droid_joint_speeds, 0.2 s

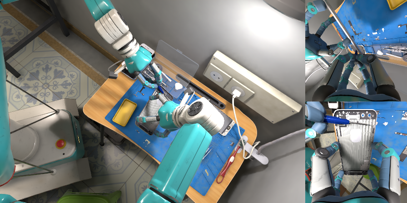R joints 105 52 -72 71 125 -90 134, 571 -142 130, -39 41 -82, -12 -91 -40, 96, tips 0 -55 124, 53 0 124, 0 54 123, -56 0 124. L joints 104 42 -67 101 -117 54 -129, 602 -50 165, 43 -58 -69, -63 36 -69, 4, tips 0 8 123, 9 0 123, 0 -9 123, -9 0 124. Torso joints 42. Base. Camera 474 -329 785, 15 33 -93, 95 -30 5

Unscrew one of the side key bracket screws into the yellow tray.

[0.00, 0.00, 0.00, 0.00, 0.00, 0.00, 0.00, 0.36, 0.000, 0.000, 0.000, 0.000, 0.000, 0.000, 0.000, 0.000, 0.000, 0.000, 0.000, 0.000, 0.00, 0.00, 0.00, 0.00, 0.00, 0.00, 0.00, 1.00, 0.000, 0.000, 0.000, 0.000, 0.000, 0.000, 0.000, 0.000, 0.000, -0.001, 0.000, -0.005, 0.000, 0.000, 0.000, 0.00]
